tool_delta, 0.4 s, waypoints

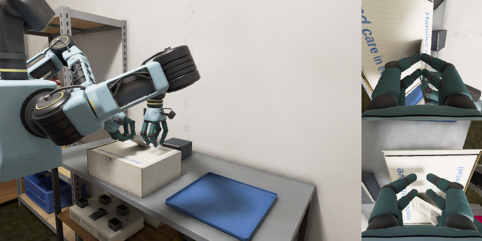R -90 267 854, 1 100 0, -57 0 -82, 17, tips 19 -17 131, 19 17 131, -19 17 131, -19 -17 131. L -193 246 866, 41 67 62, 40 -74 54, 0, tips 19 4 130, 19 -8 130, -19 -5 130, -19 6 130. Base. Camera 426, 1 21 98, 100 -3 0

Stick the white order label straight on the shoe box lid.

R422487520502499500501t500500501i500500500m500500500r500499500 L499457514500500500500t500491495i500511495m500512494r500489495 B500500500
